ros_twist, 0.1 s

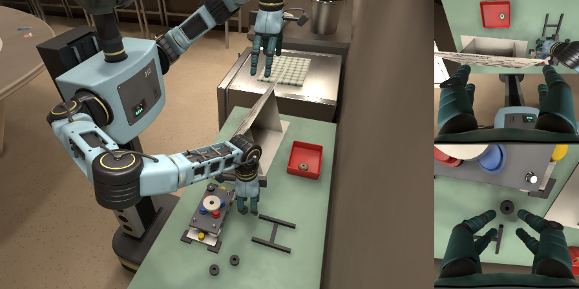R 521 -127 41, 10 1 -99, -18 98 0, 33, tips 18 -24 131, 19 25 131, -19 24 131, -19 -24 131. L 491 88 402, 0 0 -100, 0 -100 0, 112, tips 19 66 131, 19 -66 131, -19 -66 131, -19 66 131. Base. Camera 640 -609 729, -30 68 -67, 93 37 -5

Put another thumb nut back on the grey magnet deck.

right_twist: {linear: {x: -0.009, y: -0.004, z: -0.052}, angular: {x: 0.00, y: 0.00, z: 0.00}}
right_gripper: {position: 0.033}
right_thumb: {thumb_x: 0.000, thumb_y: 0.000, thumb_z: 0.000}
right_index: {index_x: 0.000, index_y: 0.000, index_z: 0.000}
right_middle: {middle_x: 0.000, middle_y: 0.000, middle_z: 0.000}
right_ring: {ring_x: 0.000, ring_y: 0.000, ring_z: 0.000}
left_twist: {linear: {x: 0.000, y: 0.000, z: 0.000}, angular: {x: 0.00, y: 0.00, z: 0.00}}
left_gripper: {position: 0.112}
left_thumb: {thumb_x: 0.000, thumb_y: 0.000, thumb_z: 0.000}
left_index: {index_x: 0.000, index_y: 0.000, index_z: 0.000}
left_middle: {middle_x: 0.000, middle_y: 0.000, middle_z: 0.000}
left_ring: {ring_x: 0.000, ring_y: 0.000, ring_z: 0.000}
cmd_vel: {linear: {x: 0.000, y: 0.000}, angular: {z: 0.00}}
